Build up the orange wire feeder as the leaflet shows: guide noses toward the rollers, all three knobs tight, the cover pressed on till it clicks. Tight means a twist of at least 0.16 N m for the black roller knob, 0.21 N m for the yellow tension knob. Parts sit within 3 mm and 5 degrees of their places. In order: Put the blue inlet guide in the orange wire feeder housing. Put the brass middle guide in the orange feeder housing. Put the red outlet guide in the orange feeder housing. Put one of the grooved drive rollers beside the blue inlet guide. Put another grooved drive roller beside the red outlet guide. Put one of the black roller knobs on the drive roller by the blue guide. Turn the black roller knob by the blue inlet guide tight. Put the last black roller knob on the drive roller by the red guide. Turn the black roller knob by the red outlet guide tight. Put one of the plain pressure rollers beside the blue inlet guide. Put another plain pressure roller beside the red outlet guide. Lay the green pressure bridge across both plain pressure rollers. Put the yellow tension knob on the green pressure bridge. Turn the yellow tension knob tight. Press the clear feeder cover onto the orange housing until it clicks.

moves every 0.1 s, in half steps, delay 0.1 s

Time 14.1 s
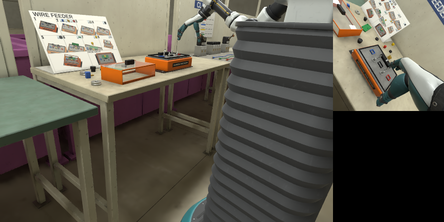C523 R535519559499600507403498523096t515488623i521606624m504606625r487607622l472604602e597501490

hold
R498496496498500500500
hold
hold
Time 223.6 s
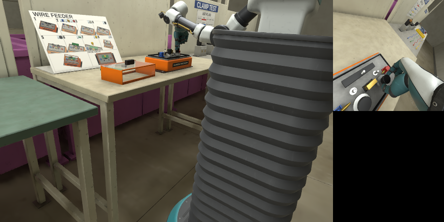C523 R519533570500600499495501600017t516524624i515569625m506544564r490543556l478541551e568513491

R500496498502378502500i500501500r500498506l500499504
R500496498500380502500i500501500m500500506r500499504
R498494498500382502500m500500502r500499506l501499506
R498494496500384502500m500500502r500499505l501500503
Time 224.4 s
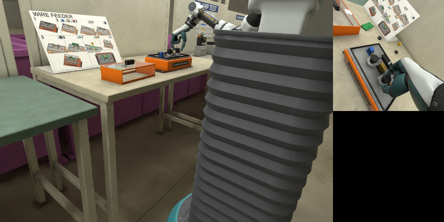C523 R519534571502600501401502487018t515524624i515570625m507544572r490540566l478540559e589506513

R500492498498402502500m500500502l501499501
R498492496498428502500m500500502
R501494494500452502500
R502496496500460500500
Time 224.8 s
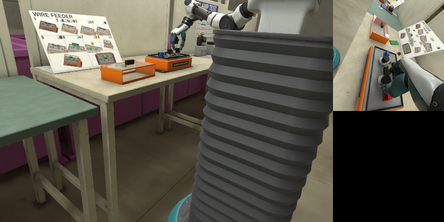C523 R519533571500600500418500442018t515524624i515570625m507544574r490540566l479539560e578494519

R502496496500466500500
R500494496500480500500
hold
hold
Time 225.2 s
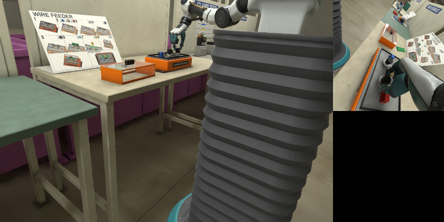C523 R519533571500600500427500432018t515524624i515570625m507544574r490540566l479539560e573488521

Rt500503500i500498500
R500496496500502500500t500504500i500496500
Rt500504500
R500496496500508500500t500504500i500496500
R500496498500528500500t499500500i500499500
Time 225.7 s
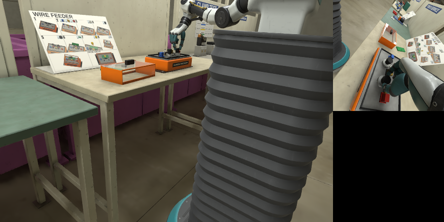C523 R519533570500600500423500436013t515527624i515567625m507544574r490540566l479539560e574489521

R502498498500550500500t500507498i501493498m500500499r500500499l500500499
R502498496500574500500t501515496i502486496m500500497r500500497l500500497
R502498496502592500500t502519494i502481494l501500497
R500496496502602500500m500500497r500500497
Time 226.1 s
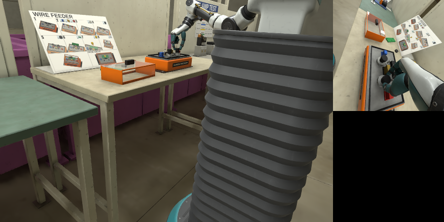C523 R519533571501600500403501477010t514530624i516566625m507544572r490540564l479539557e586502516

R500496496500608500500t504518495i503481494m500500497r500500497l501501497
R500496498500610500500i503481494m500500497
R500496498500614500500m500500497r500500497l500500498
R500496498500616500500m500500497r500500497l500500498
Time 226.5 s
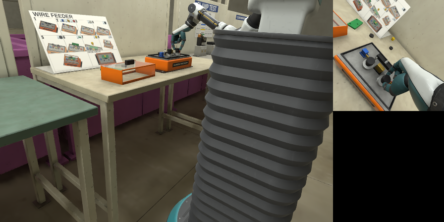C523 R519533571500600499415501553010t515530624i515566625m507544568r490540560l479540554e589514503

R500496498502616498500
R500498498502618498500t502518494m500500497r500501498l500501498
R498498498500620498500
R500498498500624498500
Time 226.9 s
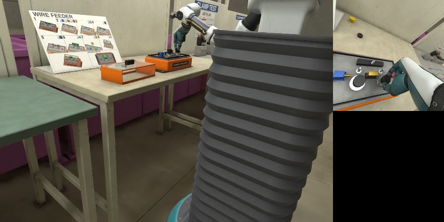C523 R519533570499600499484501599010t516529624i515565625m507544565r490541558l479540552e573515491

R500496498500624496500t501518494m500501498r499501499l500501499
R500496498500614496500
R500496498500580498500
R500496498500550498500t502519494r500501499
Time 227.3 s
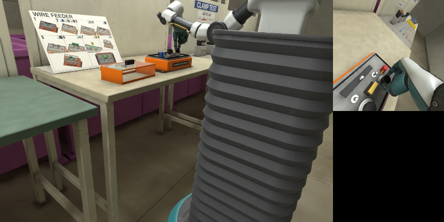C523 R519533571499600500559501581011t515528624i515565625m507545563r490542557l478541551e559505493

R500496498500540500500
R500496496500534500500
R500496496500520500500
hold
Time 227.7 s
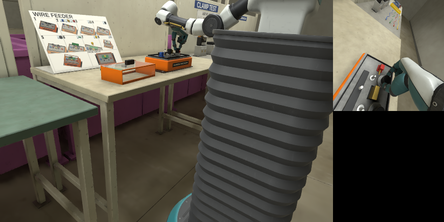C523 R519533571500600500573500568011t515529624i515565625m507545563r490542556l478541551e554499495

R500496498500502500500
hold
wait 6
R500496498500498500500t502513497i502489497
R500496498500494500500t500503499i500497499
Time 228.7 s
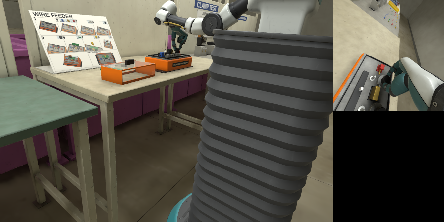C523 R519533571500600500574501568011t515528624i515565625m507545563r490542556l478541551e554499495

R500496498500474500500t500498500i500501500
R500498498500450500500t500497500i500503500
R500498498500418500500t500497500i500503500
R502498496500392500500
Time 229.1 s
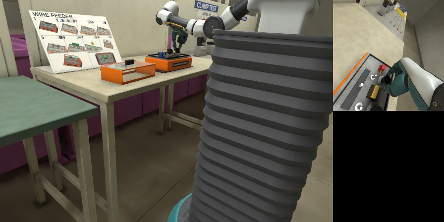C523 R519533571500600499554501584016t515526624i515567625m507545563r490542556l478541551e560506492

R504496496502380500500
R502494496502378502500t500499500m500499504r500500503l500500502
R500496498500378502500i500501500m500499506r500499504l500499503
R500496498500382502500m500500506r500497504l500498506
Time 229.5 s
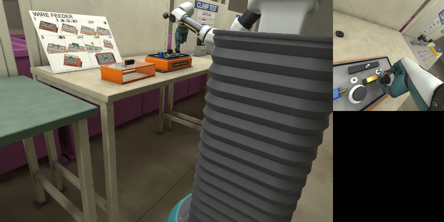C523 R519533571501600499462501593018t515524624i515569625m507544566r490542559l478541553e577516493

R500496498500384502500m499500506r500499505
R498496496500384502500m499500502r500500504l500500503
R500496496500386502500m500500502r500501503l501500502
R500494496498388500500m500500502r500500502
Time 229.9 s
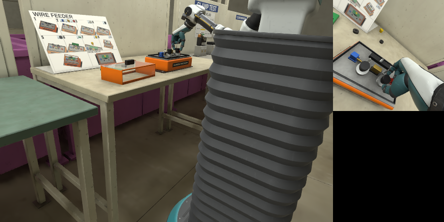C523 R519534571501600500410501544018t515524624i515570625m506544571r490541564l478540558e590512507

R502494496498390500500r500500502
R500494498498392502500m500500502l500500501
R500494498498404502500m500500502r500500501
R500492496498428502500
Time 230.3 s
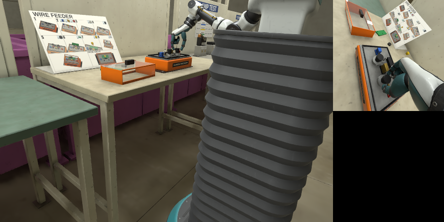C523 R519533571501600501408501461018t514524624i515570625m506543573r490541566l479539559e582498518

R501494494498452500500
R502496496500460500500
R502494496500466500500
R502496496500480500500
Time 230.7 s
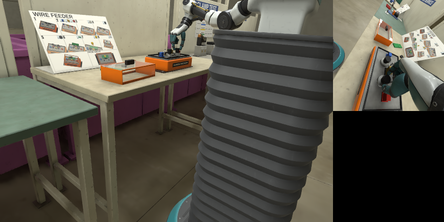C523 R519533571500600500423500436018t514524624i515570625m506543574r490541566l478539559e574489521

R500496496
hold
R500494496
hold
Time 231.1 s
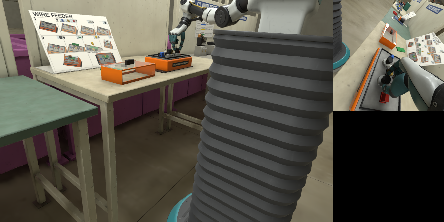C523 R519533571500600500427500432018t514524624i515570625m506543574r490541566l478539559e573488521

Rt500503500i500498500
Rt500504500i500496500
R500496496500502500500t500504500
R500496496500504500500t500504500i500496500
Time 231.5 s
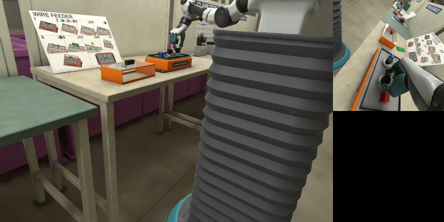C523 R519533571500600500426500432014t515527624i515568625m506543574r490541566l478539559e573488521

R502496498500506500500t500499500i500496500
R502496498500522500500t500501500i500499500
R502498496500544500500t501509498i501492498m500500498r500500499l500500499
R502498496502570500500t502517495i502484495m500500497r500500497l501500497
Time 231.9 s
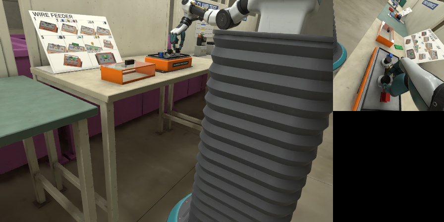C523 R519533571500600500413500451011t514528624i515566625m506543573r490541565l478539559e578493519

R502498496500588500500t503519494i503481493m500500497
R500496496500602500500i503481494m500500497r500500497l501501497
R500496498500606500500i503480494m500500497r500500497
R498496496500610500500m500500497r500500497l500500498
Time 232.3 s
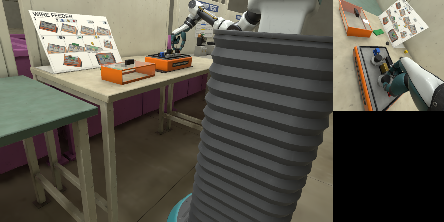C523 R519533571501600499402501521010t515529624i516566625m506544569r490541561l479540555e590508511

R498496498500614500500t502518495m500500497r500500497l500500498
R498496498502616500500
R500498498502618498500t502519494m500500497r500501497l500501498
R500498498500618498500
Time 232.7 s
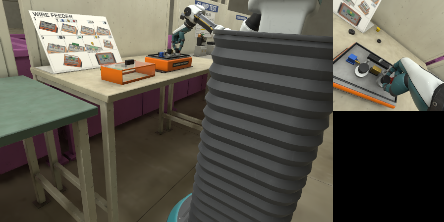C523 R519533571499600499441500581011t514528624i515565625m507544566r490541559l479540553e582516497

R500498498500620498500i503482494m500500497l500501498
R500498498500622498500m500501498r499501499
R498498498500622498500
R498496498500616496500
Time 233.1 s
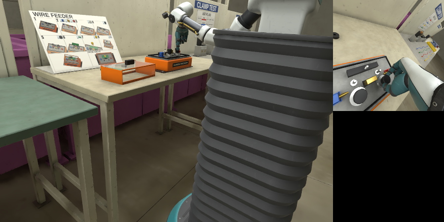C523 R519533571498600500533501594011t513528624i516565625m507545563r490542557l478541551e565511491

R498496498500586496500t504520494r500501499
R500496498500556498500
R500496498498540498500
R500496498498536498500
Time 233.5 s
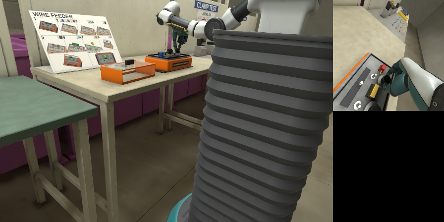C523 R519533571499600500566500575011t513528624i516565625m507545563r490543556l478541551e556502494

R500496498498524500500
R500496498500510500500
Rt506520494
hold
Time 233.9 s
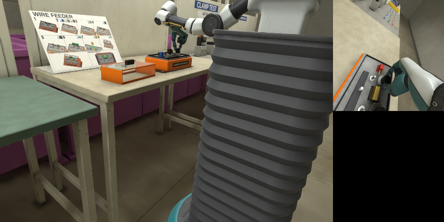C523 R519533571500600501574500567011t514528624i516565625m507545563r490543556l478541551e555499495

hold
R500496498500500500500
hold
hold
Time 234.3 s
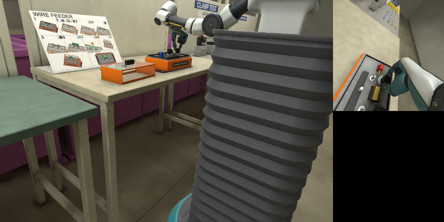C523 R519533571499600501574500567011t514528624i516565625m507545563r490543556l478541551e555500495

hold
Rt504512497i501489497
R500496500498494500500t501502500i500498500
R498496500498472500500t500498500i500502500
R500498498498448500500t500497500i500504500
R500498496500416500500t500497500
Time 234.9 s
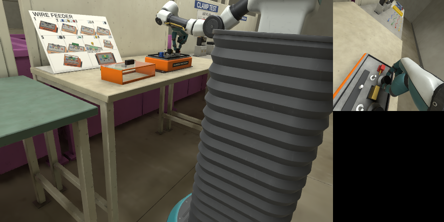C523 R519533571499600500560501580015t514525624i516567625m507545563r490543556l478541551e558504493

R502498496500392500500
R502496496500380500500m500499502r500499502l500499501
R502496496500378500500t501499500m500499506r500500504
R500496496500378500500i499501500r500499503l501498505
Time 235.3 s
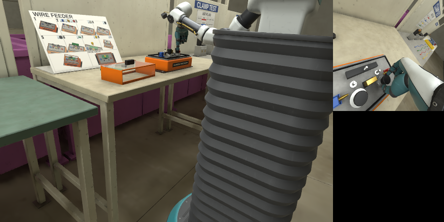C523 R519533571500600499484501599018t514523625i516569625m507544566r490542558l478541552e573515491

R498496498500380500500t501500500m500500506r500499506l501499504
R498496498500380502500m500500505
R500496496500384502500m500500504r500499505l500500502
R500496496500386502500r500500502
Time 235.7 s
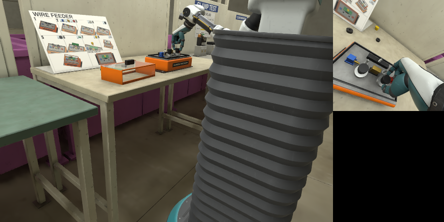C523 R519534571501600501410501544018t515523625i515570625m507543573r490540565l478539557e588514503

R500496498498386502500m500500502r500500502l500500502
R500494498498388502500
R500494498498392500500l500500502
R500494496498404500500
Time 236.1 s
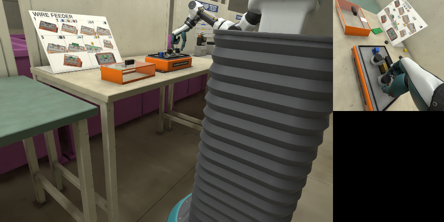C523 R519534571501600501403501477018t515523625i515570625m507543574r490541566l478539559e586502515

R501492494498428502500l501500501
R501494494498452502500i500501500
R502496496500460500500
R500496496500466500500i500502500
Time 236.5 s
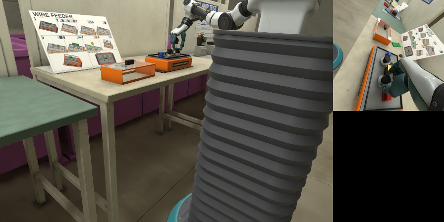C523 R519533571500600500421500439018t515523625i515570625m507543574r490541566l479539559e576491520

R500494496500480500500i500501500
hold
R502496496
hold
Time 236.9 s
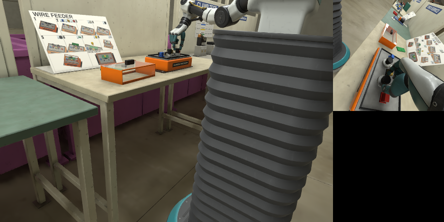C523 R519533571500600500427500432019t515523625i515571625m507543575r490541566l479539559e573488521

hold
hold
Rt500506500i500495500
R500496498500502500500
Rt500505500i500495500
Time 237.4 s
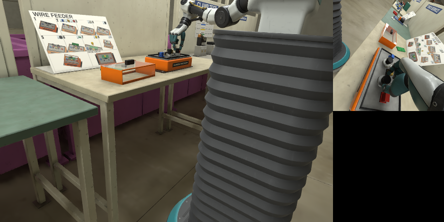C523 R519533571500600500426500433013t515527625i515568625m507543575r490541566l479539559e573488521

R500496496500508500500t500501500i500499500
R500496496502528500500t501508498i501492498m500500498r500500498l500500499
R502496496502550500500t501516495i502484495m500500497r500500497l500500497
R502496496500572500500t502520493i503481493m500500497r500500497
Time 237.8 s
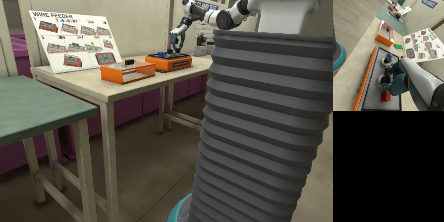C523 R519533571500600501411501454010t514529624i516566625m507543572r490541564l479539557e579495519

R500496496500588500500m500500497r500500497l501500497
R500496496500600500500t503519494i502481494m500500497r500500497
R500496496500606500500i502481494m500500497r500500497l501501498
R500496496500610500500t504519494m500500497r500500497l500500498
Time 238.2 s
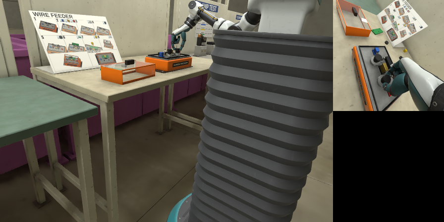C523 R519534571501600500403501523010t514530624i515566625m507543568r490540561l479540555e590508510

R500496498500614500500
R498496498500616500500m500500497r500501497l500500498
R498496498500616500500
R500496498500616498500t503520494m500500497l500501498
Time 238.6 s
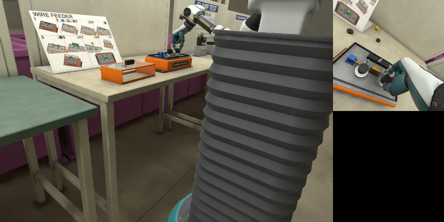C523 R519534571499600499443501582010t515529624i516565625m507543565r490541558l479540552e582516496

R500496498500618498500m500501498r499501498
R498496498500622496500
R498496498500622496500
R498496498500616498500
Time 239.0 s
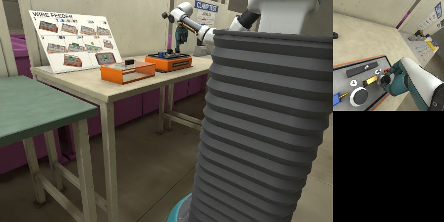C523 R519534571499600499525501597011t514529624i516565625m507544563r490542556l478541551e565511491

R500496498500584498500
R500496498500554498500
R500496498500540498500
R500494496498536498500
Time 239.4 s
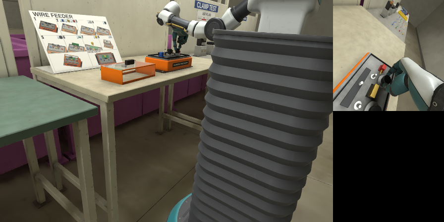C523 R519534571499600501569500572011t513529624i516565625m507544563r490542556l478541551e556502494

R500496496498522498500
R500496498t505521493m500501499r500501500l500501500
R500494498498502500500
hold
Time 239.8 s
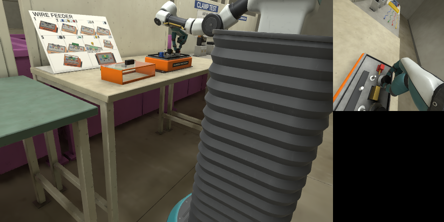C523 R519534571500600500574500568011t513529624i516565625m507545563r490542556l478542551e554499495

Rt506520494i502483495
Rt503510498i501492498
R500496498500498500500t499500500i501500500
R500496498500482500500t499498500i500502500
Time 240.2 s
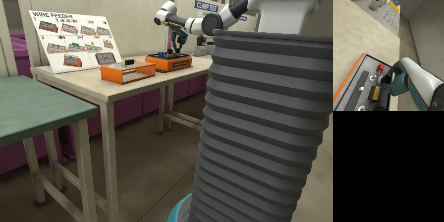C523 R519533571500600500573500569014t513527625i516566625m507545562r490543556l478542551e554499495

R500496496500460500500t500496500i500504500
R502498496500430500500
R502498496500400500500i500501500
R502498496500382500500t501499500m500499505r500499502l501498502
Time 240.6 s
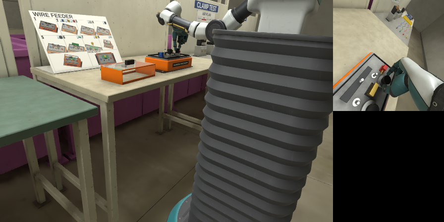C523 R519534571500600499525501597018t513524625i515569625m507545563r490543556l478542551e563509491

R502496496500378500500i500501500m500498507r500498506l500499502
R500496498500378500500t501499500i500501500m500498507r500500505l501498505
R500496498500382502500m499500506r500500503l500500504
R500496496500384502500m499500505r500500502l500500502
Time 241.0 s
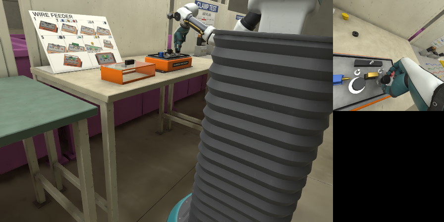C523 R519534571501600500442501582019t514523625i515570625m506543572r490541562l478540556e579516495

R500496496500382502500m500500502r500500502l500500502
R500496496500392502500m500500502r500500502
R500496498498408502500r500500502
R500496498498428502500l501500502
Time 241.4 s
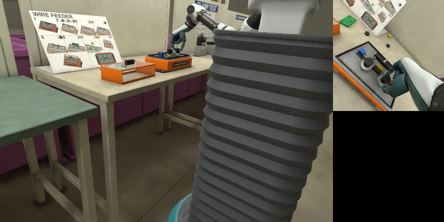C523 R519534571501600501404501529019t514523624i515570625m506543574r490541564l478540558e590511507

R500494498498446502500r500499501
R500496496498464500500r500499501
R500496496498482500500r500499501
hold
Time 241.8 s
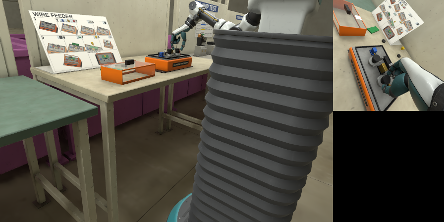C523 R519534571501600500400501501019t514523624i515570625m506543574r490540566l479540559e589507512

hold
Rt501505500i500496500
Rt501506500
R500496498500502500500i499496500
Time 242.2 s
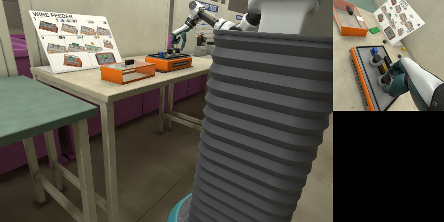C523 R519534571500600500400500501014t515527625i515568625m506543574r490540566l479540559e590506512

Rt500505500i499500500
R500496498500504500500t500510498i501490498m500500499r500500499
R500496498500514500500t502521493i504479493m500500497r500500497l500500498
R500496496500524500500t503531487i505469487
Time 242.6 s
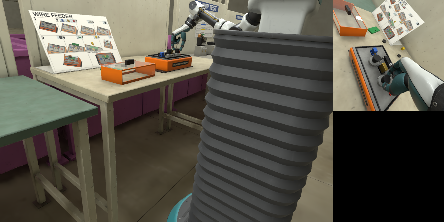C523 R519534571500600499400500508010t515530624i516566625m506543572r490540564l479540558e590507512

R500496496500530500500m500500497r500500497l501500497
R500496496500530500500t503531487i503469487m500500497r500500497
R498496496502530500500t505530487m500500497l501501498
R498496496502530500500t507530487m500500497r500500497l500500498
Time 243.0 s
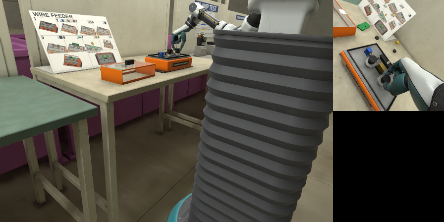C523 R519534570500600500404500529009t512530624i517565625m506543569r490540561l479540555e591510508

R500496498500530500500
R500496498500530500500t509531487m500500497r500501497l500500498
R500496498500530498500
R500496498500532498500m500500497r500501498l500501498
